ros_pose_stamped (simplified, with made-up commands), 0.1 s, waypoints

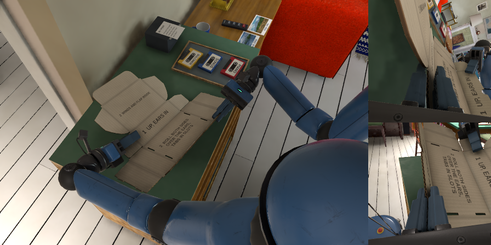R 412 -83 112, 0 95 -32, 97 9 24, 6. L 562 150 89, 5 -96 -29, -56 -27 78, 15. Base. Camera 134 350 903, 37 -37 -85, -71 -70 0
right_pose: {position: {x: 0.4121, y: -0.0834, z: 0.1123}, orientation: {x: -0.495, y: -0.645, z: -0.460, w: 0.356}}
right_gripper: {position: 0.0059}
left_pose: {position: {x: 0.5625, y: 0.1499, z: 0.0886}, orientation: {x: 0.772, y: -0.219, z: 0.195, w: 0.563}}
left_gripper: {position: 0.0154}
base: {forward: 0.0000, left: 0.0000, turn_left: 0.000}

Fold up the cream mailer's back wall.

right_pose: {position: {x: 0.4129, y: -0.0789, z: 0.1110}, orientation: {x: -0.515, y: -0.636, z: -0.436, w: 0.374}}
right_gripper: {position: 0.0000}
left_pose: {position: {x: 0.5596, y: 0.1477, z: 0.0918}, orientation: {x: 0.755, y: -0.288, z: 0.222, w: 0.546}}
left_gripper: {position: 0.0132}
base: {forward: -0.0002, left: 0.0000, turn_left: 0.000}
